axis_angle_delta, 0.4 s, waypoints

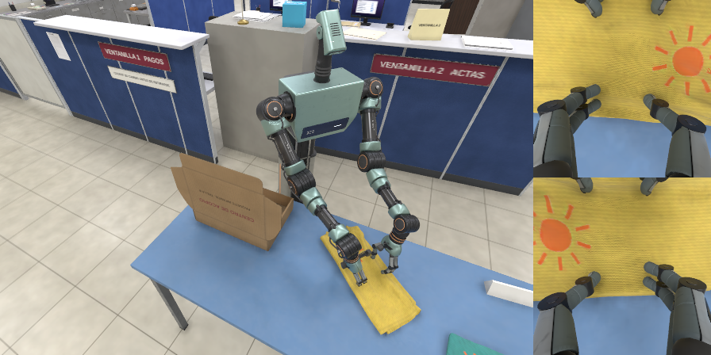R 591 -70 38, 6 29 -95, 100 -1 6, 60, tips 0 -39 145, 12 38 147, -12 37 147. L 591 57 38, 6 -29 -96, -100 0 -6, 59, tips 0 39 145, 12 -38 147, -12 -38 147. Base. Camera 1009 -612 1122, -70 26 -67, 37 93 -2

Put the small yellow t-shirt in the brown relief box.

right position: 0.0 0.0 -0.2; rotation: -0.06 0.14 -0.99 0.3; gripper: 6.0; thumb: 0.0 0.0 0.0; middle: 0.0 0.0 0.0
left position: 0.0 0.0 -0.2; gripper: 6.0; thumb: 0.0 0.0 0.0; index: 0.0 0.0 0.0; middle: 0.0 0.0 0.0
